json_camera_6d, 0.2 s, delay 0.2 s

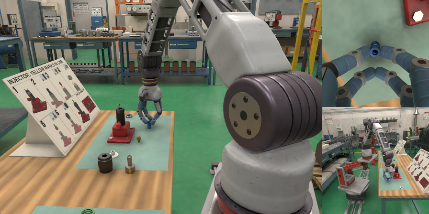R -42 51 1024, 1 94 35, -95 -10 29, 11, tips 18 -14 146, 18 14 146, -18 5 146, -18 -6 146. Base. Camera 432, -1 -94 -34
{"arm": {"position": [-0.042, 0.051, 1.024], "rotation": [-0.312, 0.331, -0.891, -0.950, -0.102, 0.295], "gripper": 0.011, "thumb": [0.018, -0.014, 0.146], "index": [0.018, 0.014, 0.146], "middle": [-0.018, 0.005, 0.146], "ring": [-0.018, -0.006, 0.146]}, "base": [0.000, 0.000, 0.000]}

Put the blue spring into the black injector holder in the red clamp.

{"arm": {"position": [-0.042, 0.049, 1.024], "rotation": [-0.312, 0.331, -0.891, -0.950, -0.102, 0.295], "gripper": 0.000, "thumb": [0.018, -0.002, 0.142], "index": [0.018, -0.004, 0.139], "middle": [-0.018, -0.010, 0.138], "ring": [-0.018, 0.009, 0.138]}, "base": [0.000, 0.000, 0.000]}
